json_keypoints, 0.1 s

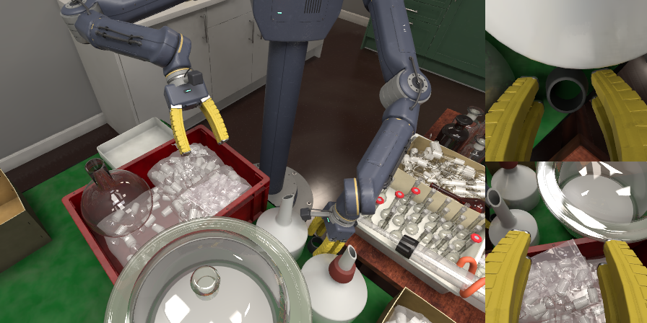R 612 -304 344, 71 30 -64, 39 -92 0, 71. L 705 2 21, 0 -23 -97, -100 0 0, 52. Camera 1122 -254 833, -68 5 -73, 6 100 1
{"right": {"points": [527.5, -340.2, 421.4, 594.3, -261.9, 344.6, 630.1, -346.0, 344.4]}, "left": {"points": [705.2, 30.4, 137.9, 669.3, 2.2, 21.2, 741.4, 2.3, 21.2]}}

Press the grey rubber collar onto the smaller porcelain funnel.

{"right": {"points": [527.4, -340.2, 421.3, 594.4, -262.4, 344.6, 629.8, -345.6, 344.3]}, "left": {"points": [704.7, 30.7, 138.9, 682.3, 2.6, 22.2, 727.6, 2.6, 22.3]}}
